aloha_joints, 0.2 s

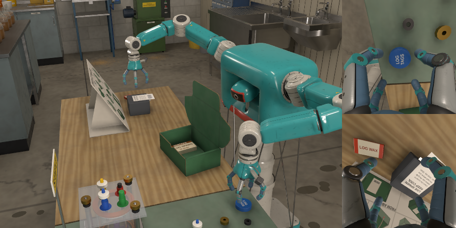R joints 107 89 -116 85 -67 75 113, 462 -531 142, 1 1 -100, 26 96 1, 101, tips 0 -57 123, 58 0 123, 0 57 123, -57 0 123. L joints 70 97 -79 117 -85 71 70, 378 438 62, 0 -1 -100, 82 57 0, 76, tips 0 45 123, 45 0 123, 0 -45 123, -45 0 123. Torso joints 375. Base. Camera 911 1197 777, -32 -85 -43, -93 37 -3
[1.220, 1.687, -1.376, 2.041, -1.478, 1.237, 1.224, 0.60, 0.000, 0.045, 0.123, 0.045, 0.000, 0.123, 0.000, -0.045, 0.123, -0.045, 0.000, 0.123, 1.871, 1.559, -2.021, 1.476, -1.163, 1.305, 1.972, 0.80, 0.000, -0.057, 0.123, 0.058, 0.000, 0.123, 0.000, 0.057, 0.123, -0.057, 0.000, 0.123, 0.375, 0.000, 0.000, 0.000]

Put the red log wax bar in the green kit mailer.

[1.220, 1.686, -1.376, 2.040, -1.478, 1.238, 1.225, 0.61, 0.000, 0.045, 0.123, 0.045, 0.000, 0.123, 0.000, -0.045, 0.123, -0.045, 0.000, 0.123, 1.788, 1.547, -2.018, 1.287, -1.120, 1.306, 1.918, 0.80, 0.000, -0.057, 0.123, 0.058, 0.000, 0.123, 0.000, 0.057, 0.124, -0.057, 0.000, 0.123, 0.375, 0.000, 0.000, 0.000]
